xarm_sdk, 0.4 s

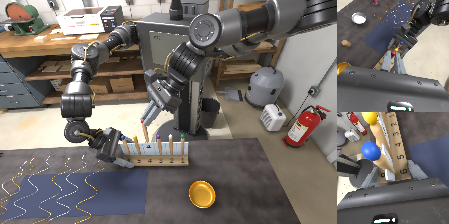R 608 74 17, -33 63 -70, 89 45 -1, 79. L 568 143 196, 54 -40 -74, -60 -80 -1, 11. Base. Camera 839 384 558, -63 -37 -69, -46 88 -6
right.set_servo_cartesian([607.8, 74.0, 17.3, -179.4, -45.4, 116.3])
right.set_gripper_position(614)
left.set_servo_cartesian([567.6, 142.8, 195.7, -179.4, -42.4, -37.1])
left.set_gripper_position(88)
base.move(0.0, 0.0, 0.0)

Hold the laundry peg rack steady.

right.set_servo_cartesian([607.5, 74.1, 17.4, -179.4, -45.4, 116.3])
right.set_gripper_position(537)
left.set_servo_cartesian([567.9, 142.7, 186.4, -179.4, -42.4, -37.1])
left.set_gripper_position(0)
base.move(-0.2, 0.0, 0.0)
